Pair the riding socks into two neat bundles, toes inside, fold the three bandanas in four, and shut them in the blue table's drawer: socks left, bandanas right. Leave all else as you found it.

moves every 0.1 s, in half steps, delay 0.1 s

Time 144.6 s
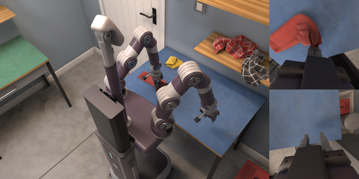C550 R584794431522595522571500429040e541677412 L510816518501600503519503402006e492692504

L500484500
L501482497
L501480497
L500480500
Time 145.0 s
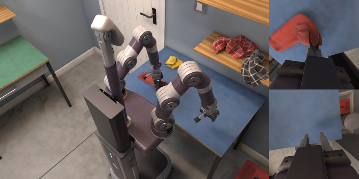C550 R584794432522595522571500429040e541677412 L510814518500600503519503402005e491691503

L502478499
L502476499
L502474499
L504472500
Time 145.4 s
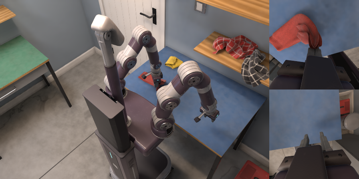C550 R584794432522595522571500429040e541677412 L509813518500600503518503402006e491690503

L504472500
L499500498500500500500
hold
hold
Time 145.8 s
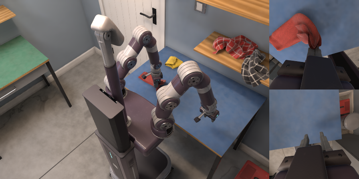C550 R584794431522595522571500429040e541677412 L509814518499600502518503402005e491691503

hold
L499492498501500497500
hold
hold
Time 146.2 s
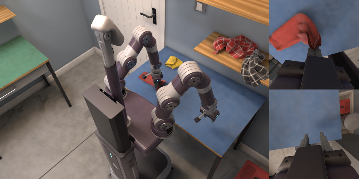C550 R584794431522595522571500429040e541677412 L509814518499600503519503402005e491691503

hold
L499490498
L499486498
L499484498
L500484500
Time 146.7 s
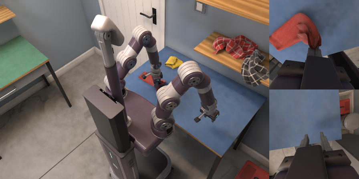C550 R584794432522595522571500429040e541677412 L509814518499600502519503402005e491690503

L500482500
L502480499
L501480497
L501478497
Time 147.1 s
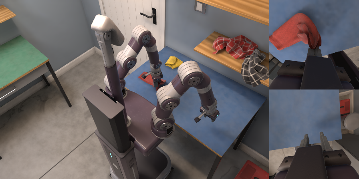C550 R584794432522595522571500429040e541677412 L509813518499600502519503402005e490690503

L502476499
L502474499
L502472499
L503472498
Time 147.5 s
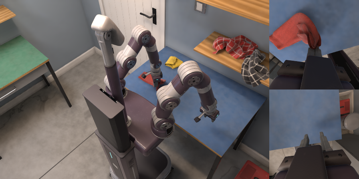C550 R584794432522595522571500429040e541677412 L508812518498600502519502402005e490689502

L504472500502500496490
L504472500
L502474499
L503472498
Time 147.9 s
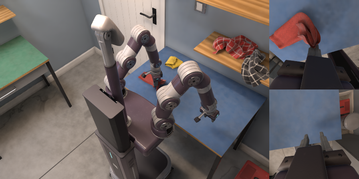C550 R584794432522595522571500429040e541677412 L508811518498600502519503402004e489688502

L503470498
L504470500
L504470500
L504470500
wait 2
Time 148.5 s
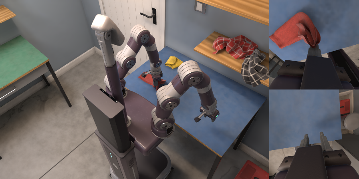C550 R584794432522595522571500429040e541677412 L508810518497600502519503402004e489688501

L506478499
L509484499
L509492499
L510500501
L511506503
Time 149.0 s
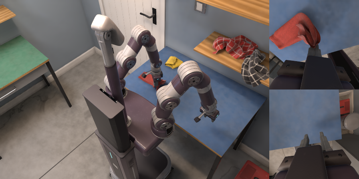C550 R584794431522595522571500429040e541677412 L509812518498600503519503402004e490689502

L511510503
L512512505499502498500
L512514505498504497500
L513514506498506497500
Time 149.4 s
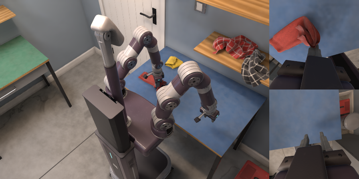C550 R584794431522595522571500429040e541677412 L512815519499600502518502402004e493693504

L515514510498506497500
L513512511498506497500
L513508511501504497500
L511506507501502497500
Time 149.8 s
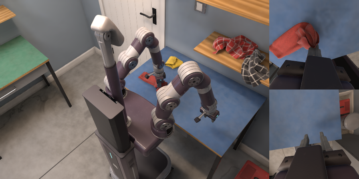C550 R584794431522595522571500429040e541677412 L516818521502600501513500401004e495696507

L507502505501502497500
L504498502
hold
hold
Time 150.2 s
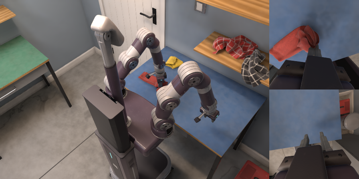C550 R584794431522595522571500429040e541677412 L517819522502600501512501401004e496697507

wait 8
L501502502500500500514
L501504502500500500517
L500504500
L496504498500500500510
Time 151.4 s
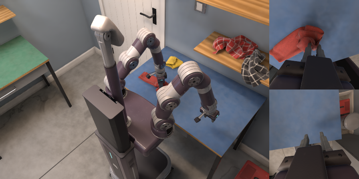C550 R584794431522595522571500429040e541677412 L518820522502600501512501401021e496698508

hold
L497494499
L497478499
L497464499500500500504
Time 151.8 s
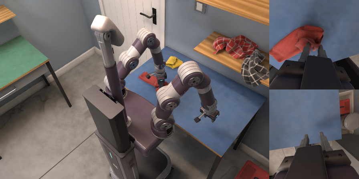C550 R584794431522595522571500429040e541677412 L517819522502600501512501401031e496696507

L497468499
L497478499
L493488495
L488498491498500501500
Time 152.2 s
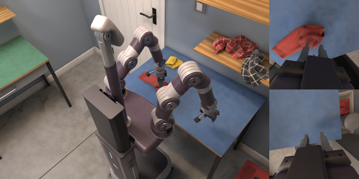C550 R584794431522595522571500429040e541677412 L517814522502600501512501401035e493693505

L479506484
L473510481499500503500
L472514479
L473518481
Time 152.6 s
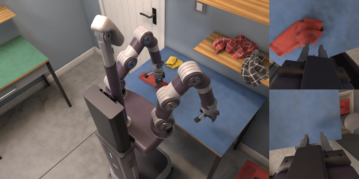C550 R584794431522595522571500429040e541677412 L513816519501600500512500401035e493693505

L477516484
L483512487
L491506492
hold
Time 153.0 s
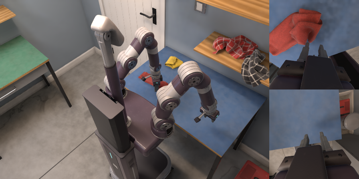C550 R584794431522595522571500429040e541677412 L509819515500600500512500401035e494695505

hold
L498502501
L499508503
L499512503
L498514504498500501503
